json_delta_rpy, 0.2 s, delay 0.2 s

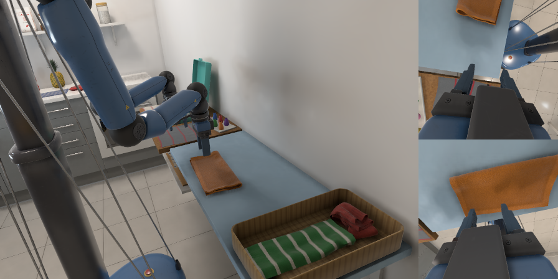R 406 21 86, 0 1 -100, -7 -100 -1, 57. L 369 266 110, 0 -42 -91, -100 0 0, 60. Base. Camera 145 -899 540, 27 88 -40, 93 -34 -11

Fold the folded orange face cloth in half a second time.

{"right": {"position": {"x": -1.8, "y": -14.2, "z": 2.8}, "grip": 0.64}}
